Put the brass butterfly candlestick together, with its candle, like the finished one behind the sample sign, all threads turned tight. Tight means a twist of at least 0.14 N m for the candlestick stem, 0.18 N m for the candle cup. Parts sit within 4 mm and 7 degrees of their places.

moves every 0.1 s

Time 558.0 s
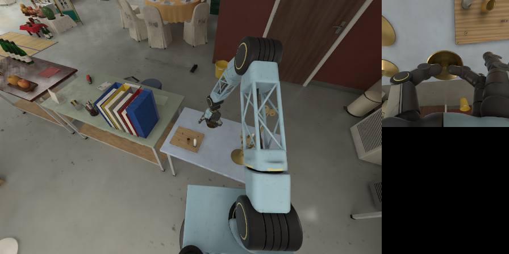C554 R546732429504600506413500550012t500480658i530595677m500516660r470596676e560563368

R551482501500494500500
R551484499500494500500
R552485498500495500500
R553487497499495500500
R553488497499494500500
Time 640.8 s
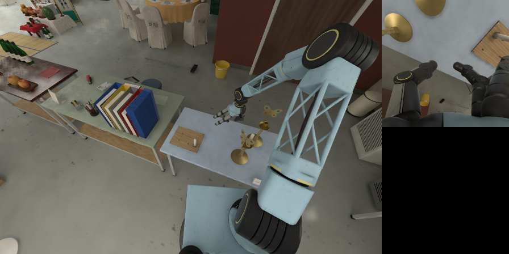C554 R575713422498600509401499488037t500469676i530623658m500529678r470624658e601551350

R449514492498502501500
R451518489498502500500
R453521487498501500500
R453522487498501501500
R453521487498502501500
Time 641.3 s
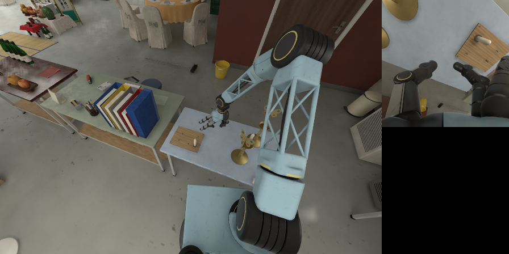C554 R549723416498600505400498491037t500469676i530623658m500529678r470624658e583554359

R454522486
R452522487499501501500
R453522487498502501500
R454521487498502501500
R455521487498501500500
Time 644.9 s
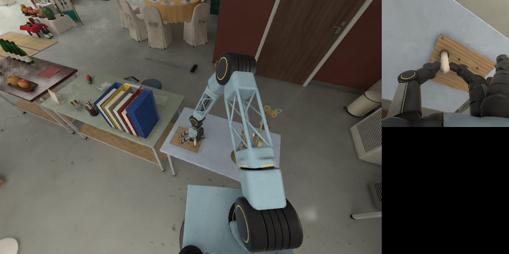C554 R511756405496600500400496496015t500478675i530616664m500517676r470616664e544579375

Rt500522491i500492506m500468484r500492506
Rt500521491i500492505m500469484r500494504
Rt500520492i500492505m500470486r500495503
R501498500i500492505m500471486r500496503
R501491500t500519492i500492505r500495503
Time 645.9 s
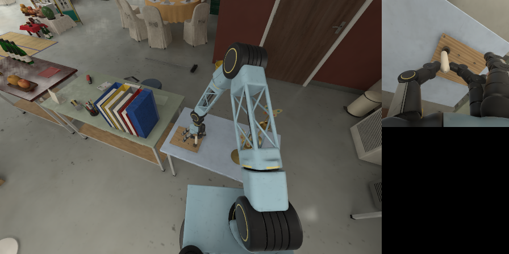C554 R513745405496600500400496496015t500478675i530597676m500517677r470604673e549570371

R530479504500501500500m500473488r500501499
R539478504500502500500r500497501
R544476504
R546476505499502500500
R547475505t500517493m500474488r500496502
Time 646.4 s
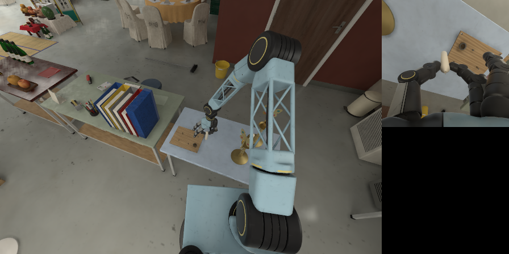C554 R535731408496600500400496499015t500478675i530594676m500517677r470598675e568560366

R548475505500502500500r500496502e546484483
R547474506500502500500e544485481
R548475506500502500500
R548475505499502500500
R549476505499502500500
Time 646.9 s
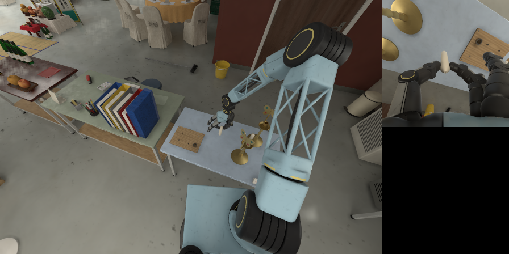C554 R561718411496600500400496502015t500478675i530594676m500517677r470595676e591552355

R550477506500502500500
R549478506500502500500
R549479506500502500500
R550480505500502500500
R551481505499502500500
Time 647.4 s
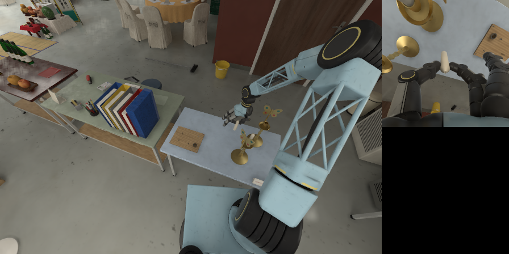C554 R588706414496600500400496506015t500478675i530594676m500517677r470595676e608548344

R550481506499502500500
R550481507500502500500
R551482506
R551482505500502500500
R551482506500502499500
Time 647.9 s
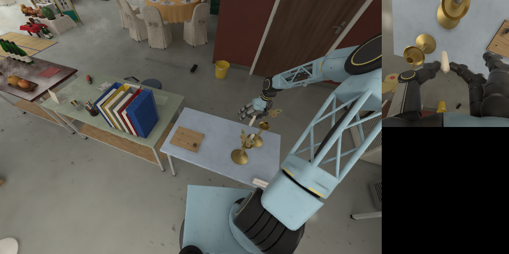C554 R616696418496600500401496509015t500478675i530594676m500517677r470595676e621547334

R549482506500502499500e520504486
R547483505500502500500
R543486504500502500500
R537490504
R528495504500501499500
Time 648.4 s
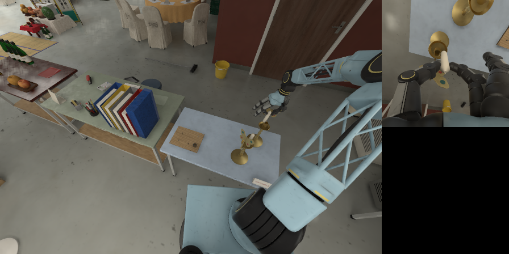C554 R637689421496600500401496512015t500478675i530594676m500517677r470595676e630550328

R521500503
R514504502
R508505501
R503505500
R500505500
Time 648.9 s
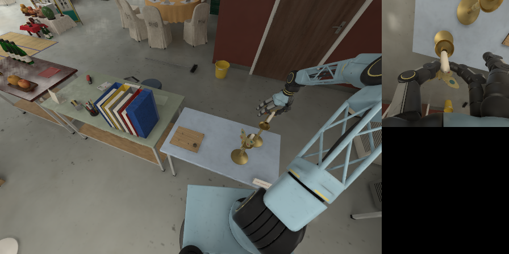C554 R644691422496600500401496512015t500478675i530594676m500517677r470595676e633553328

hold
hold
R500500500
hold
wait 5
R499500499
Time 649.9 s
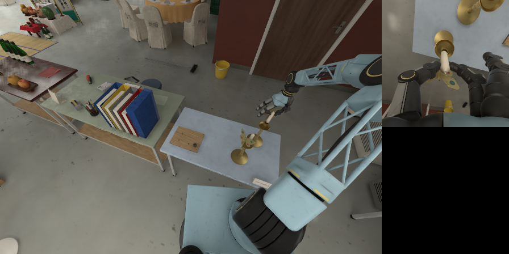C554 R644692422497600500401497512015t500478675i530594676m500517677r470595676e633554329

R498501499
R497502498
hold
R499502500
R499502501
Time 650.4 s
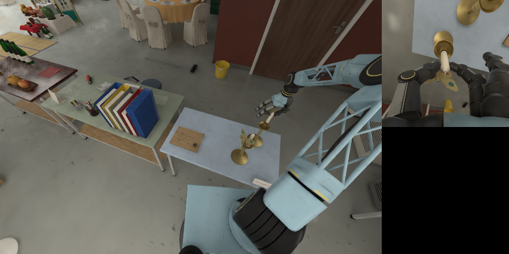C554 R643692421497600500401497512015t500478675i530594676m500517677r470595676e633554329

R500503501
R500503501
R500503500
R500503501
R500503501
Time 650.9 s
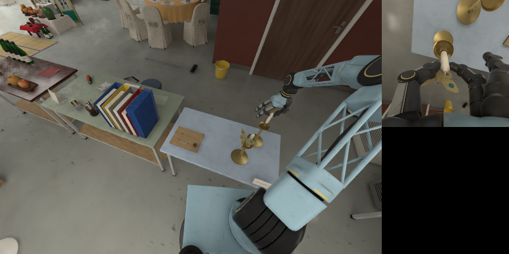C554 R643694422496600500401496512015t500478675i530594676m500517677r470595676e633555330

R500503501
R500503500
R500503499
R500504499501500501500
R501504499
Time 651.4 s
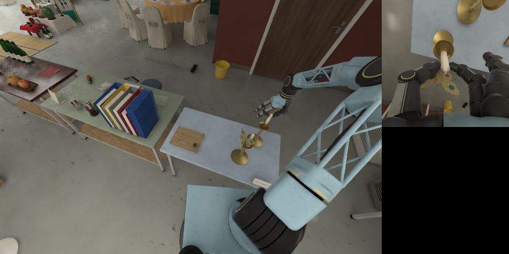C554 R643696422496600501401496512015t500478675i530594676m500517677r470595676e634556330

R502504499501500501500
R501505500501500502500
R500505500
R500505500
R499505500
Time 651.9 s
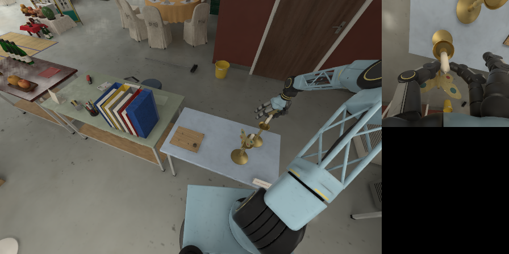C554 R643699422494600502401494512015t500478675i530594676m500517677r470595676e636558330

R499506500
R500506500
R500505500
R500500500t500517494m500473487
hold
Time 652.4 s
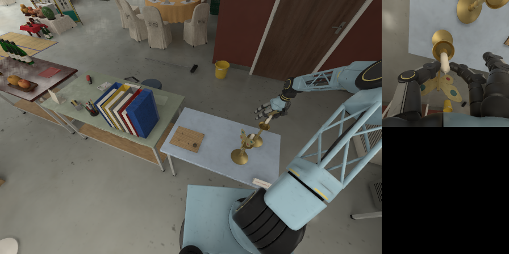C554 R644700422494600502401494512015t500479675i530594676m500517677r470595676e636559331

R500500500
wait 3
Rt500509497m500484494
Rt500501500m500498500
Rt500499500m500501500
hold
Rt500499499m500500499
Rt500499500m500500499
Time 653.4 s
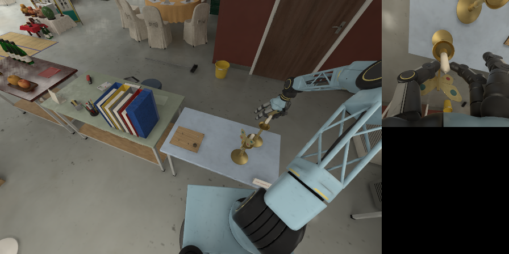C554 R644700422494600502401494512020t500476675i530594676m500519677r470595676e636559330

Rt500495500i500504498m500505500r500504498
Rt500491501i500514493m500511501r500516491
Rt500491500i500523487r500517491
Rt500495501i500521488m500506501r500516490
Rt500499500i500513491r500514490
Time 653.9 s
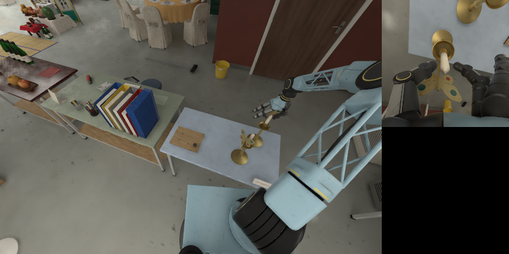C554 R644700422494600502401494512038t500468676i530617663m500529678r470613666e636559330

Ri500509493r500510492
Ri500505495r500509492
Ri500505496
Ri500505496r500505496
Ri500503497
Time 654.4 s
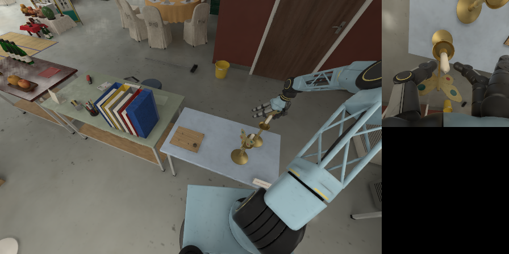C554 R644700422494600502401494512038t500468676i530622659m500530678r470620661e636559330

Ri500504497r500505496
R500495500r500504496
R499485500r500502498
R499476498
R499472496
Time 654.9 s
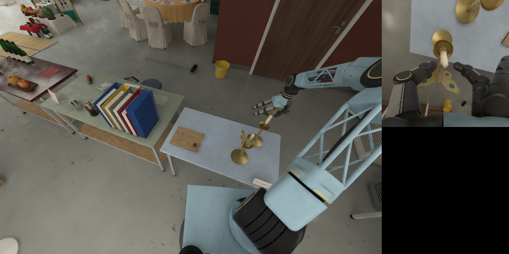C554 R643693421494600502401494512038t500468676i530624658m500530678r470624657e635555329

R498474490499500499500t500497500m500503500
R495480481t500493500m500507500
R493484471499501499500t500490500m500510500
R491485460499500498500t500488500m500511500
R489485454499500498500t500489500m500510500
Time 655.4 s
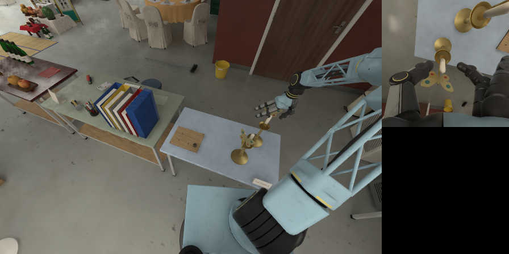C554 R640683406497600501401497512058t500458676i530624658m500540678r470624657e629542319

R488485453499500498500m500507500
R490487460499500498500
R493491471
R495495482
R498498492499500500500
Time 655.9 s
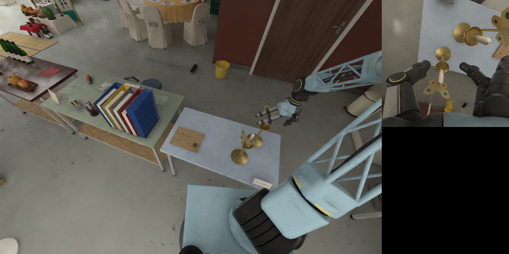C554 R636678390500600500401500513069t500453676i530624658m500545678r470624657e622529307

hold
hold
hold
hold
hold
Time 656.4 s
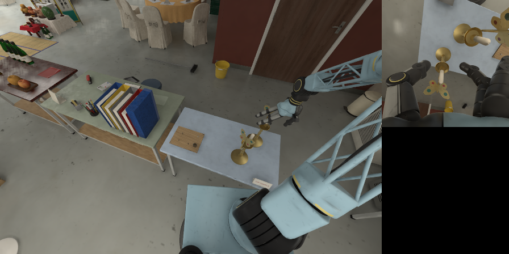C554 R636678390500600500401500513069t500453676i530624658m500545678r470624657e622529307

hold
hold
hold
hold
hold
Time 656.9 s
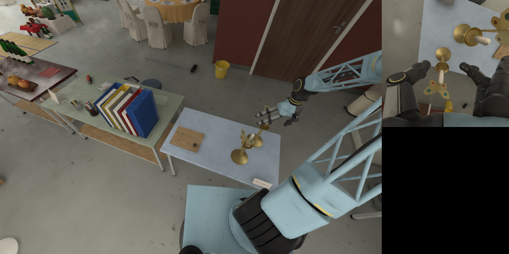C554 R636678390500600500401500513069t500453676i530624658m500545678r470624657e622529307

done
